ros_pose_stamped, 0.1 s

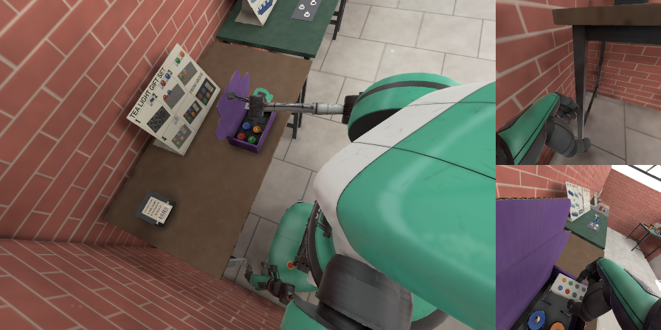R 459 -418 961, 25 -6 -97, 6 -99 8, 21, tips 15 22 124, 15 72 125, 6 45 62, -10 42 56, -22 42 51. L 236 198 631, 36 -44 -82, -77 -64 1, 46, tips 15 -16 125, 21 -77 125, 4 -77 125, -12 -78 122, -27 -80 109. Base. Camera 137 110 1784, 27 -29 -92, -91 -40 -14
right_pose: {position: {x: 0.4587, y: -0.4179, z: 0.9611}, orientation: {x: 0.991, y: 0.034, z: 0.126, w: 0.037}}
right_gripper: {position: 0.0212}
right_thumb: {thumb_x: 0.0151, thumb_y: 0.0222, thumb_z: 0.1241}
right_index: {index_x: 0.0148, index_y: 0.0723, index_z: 0.1252}
right_middle: {middle_x: 0.0065, middle_y: 0.0446, middle_z: 0.0625}
right_ring: {ring_x: -0.0100, ring_y: 0.0423, ring_z: 0.0562}
right_little: {little_x: -0.0218, little_y: 0.0417, little_z: 0.0508}
left_pose: {position: {x: 0.2356, y: 0.1984, z: 0.6308}, orientation: {x: 0.865, y: -0.405, z: 0.267, w: 0.129}}
left_gripper: {position: 0.0461}
left_thumb: {thumb_x: 0.0150, thumb_y: -0.0162, thumb_z: 0.1247}
left_index: {index_x: 0.0210, index_y: -0.0772, index_z: 0.1254}
left_middle: {middle_x: 0.0041, middle_y: -0.0773, middle_z: 0.1253}
left_ring: {ring_x: -0.0124, ring_y: -0.0780, ring_z: 0.1216}
left_little: {little_x: -0.0275, little_y: -0.0795, little_z: 0.1091}
base: {forward: 0.0000, left: 0.0000, turn_left: 0.000}

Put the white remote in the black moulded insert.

right_pose: {position: {x: 0.4585, y: -0.4211, z: 0.9355}, orientation: {x: 0.991, y: -0.008, z: 0.123, w: 0.043}}
right_gripper: {position: 0.0061}
right_thumb: {thumb_x: 0.0161, thumb_y: 0.0341, thumb_z: 0.1219}
right_index: {index_x: 0.0162, index_y: 0.0606, index_z: 0.1230}
right_middle: {middle_x: 0.0065, middle_y: 0.0446, middle_z: 0.0624}
right_ring: {ring_x: -0.0105, ring_y: 0.0419, ring_z: 0.0567}
right_little: {little_x: -0.0214, little_y: 0.0417, little_z: 0.0507}
left_gripper: {position: 0.0463}
left_thumb: {thumb_x: 0.0151, thumb_y: -0.0160, thumb_z: 0.1247}
left_index: {index_x: 0.0209, index_y: -0.0776, index_z: 0.1255}
left_middle: {middle_x: 0.0041, middle_y: -0.0774, middle_z: 0.1253}
left_ring: {ring_x: -0.0125, ring_y: -0.0775, ring_z: 0.1216}
